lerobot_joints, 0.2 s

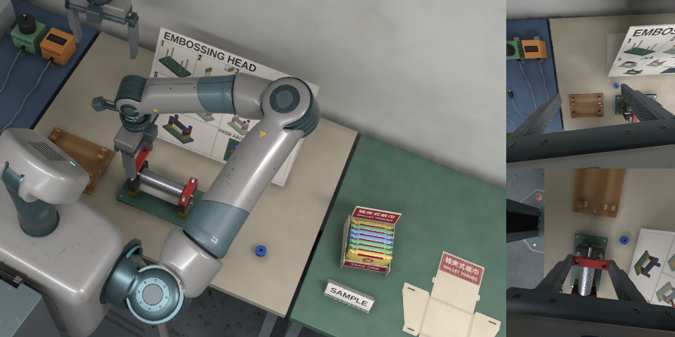R joints 114 11 -103 125 -75 70 13, 392 24 149, 0 0 -100, 99 10 0, 75. L joints 118 41 -97 106 -67 95 -103, 549 212 292, 0 0 -100, 22 -98 0, 128. Torso joints 634. Base. Camera -295 -490 1617, 48 16 -86, 47 -87 10
{"right_j1.pos": 114.1, "right_j2.pos": 11.0, "right_j3.pos": -103.3, "right_j4.pos": 125.4, "right_j5.pos": -74.6, "right_j6.pos": 70.1, "right_j7.pos": 13.1, "right_grip.pos": 59, "left_j1.pos": 118.3, "left_j2.pos": 41.5, "left_j3.pos": -97.0, "left_j4.pos": 106.3, "left_j5.pos": -66.7, "left_j6.pos": 95.4, "left_j7.pos": -102.8, "left_grip.pos": 100, "t1.pos": 633.6, "forward.pos": 0.0, "left.pos": 0.0, "turn_left.pos": 0.0}

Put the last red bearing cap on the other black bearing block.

{"right_j1.pos": 113.2, "right_j2.pos": 9.9, "right_j3.pos": -103.8, "right_j4.pos": 125.7, "right_j5.pos": -76.4, "right_j6.pos": 69.1, "right_j7.pos": 14.3, "right_grip.pos": 51, "left_j1.pos": 118.4, "left_j2.pos": 41.5, "left_j3.pos": -96.9, "left_j4.pos": 106.4, "left_j5.pos": -66.7, "left_j6.pos": 95.3, "left_j7.pos": -102.8, "left_grip.pos": 100, "t1.pos": 633.7, "forward.pos": 0.0, "left.pos": 0.0, "turn_left.pos": 0.0}
